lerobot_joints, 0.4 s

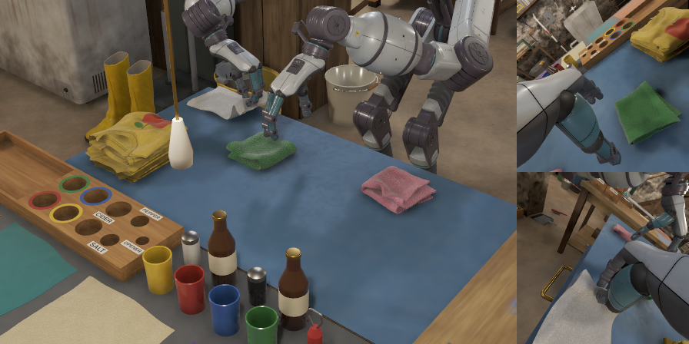R joints 111 31 -67 71 108 -73 -55, 868 -54 860, 1 12 -99, 1 99 12, 2, tips 22 50 151, 30 73 154, 6 72 153. L joints 104 26 -43 75 41 -84 24, 985 178 918, 0 1 -100, -100 8 0, 110, tips 21 7 153, 30 -123 155, 6 -123 154. Torso joints 291. Base. Camera 2213 1158 1805, -63 -55 -55, -65 76 -3
{"right_j1.pos": 110.8, "right_j2.pos": 30.8, "right_j3.pos": -67.1, "right_j4.pos": 71.1, "right_j5.pos": 108.1, "right_j6.pos": -72.9, "right_j7.pos": -55.5, "right_grip.pos": 2, "right_thumb_x.pos": 21.8, "right_thumb_y.pos": 49.7, "right_thumb_z.pos": 151.1, "right_index_x.pos": 29.5, "right_index_y.pos": 72.6, "right_index_z.pos": 153.7, "right_middle_x.pos": 6.0, "right_middle_y.pos": 71.6, "right_middle_z.pos": 153.3, "left_j1.pos": 103.5, "left_j2.pos": 25.7, "left_j3.pos": -43.1, "left_j4.pos": 74.6, "left_j5.pos": 41.0, "left_j6.pos": -83.9, "left_j7.pos": 24.5, "left_grip.pos": 93, "left_thumb_x.pos": 21.1, "left_thumb_y.pos": 7.5, "left_thumb_z.pos": 153.0, "left_index_x.pos": 30.0, "left_index_y.pos": -123.2, "left_index_z.pos": 154.7, "left_middle_x.pos": 5.9, "left_middle_y.pos": -123.3, "left_middle_z.pos": 154.4, "t1.pos": 291.1, "forward.pos": 0.0, "left.pos": 0.0, "turn_left.pos": 0.0}

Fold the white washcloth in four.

{"right_j1.pos": 109.3, "right_j2.pos": 34.0, "right_j3.pos": -63.1, "right_j4.pos": 70.9, "right_j5.pos": 113.9, "right_j6.pos": -73.8, "right_j7.pos": -59.5, "right_grip.pos": 0, "right_thumb_x.pos": 24.1, "right_thumb_y.pos": 69.1, "right_thumb_z.pos": 143.2, "right_index_x.pos": 29.0, "right_index_y.pos": 58.4, "right_index_z.pos": 148.5, "right_middle_x.pos": 5.8, "right_middle_y.pos": 65.6, "right_middle_z.pos": 150.7, "left_j1.pos": 103.4, "left_j2.pos": 25.7, "left_j3.pos": -43.1, "left_j4.pos": 74.5, "left_j5.pos": 41.0, "left_j6.pos": -83.7, "left_j7.pos": 24.5, "left_grip.pos": 93, "left_thumb_x.pos": 21.8, "left_thumb_y.pos": 6.9, "left_thumb_z.pos": 153.7, "left_index_x.pos": 29.9, "left_index_y.pos": -122.4, "left_index_z.pos": 154.7, "left_middle_x.pos": 5.9, "left_middle_y.pos": -123.0, "left_middle_z.pos": 154.3, "t1.pos": 292.5, "forward.pos": 0.1, "left.pos": 0.0, "turn_left.pos": 0.0}
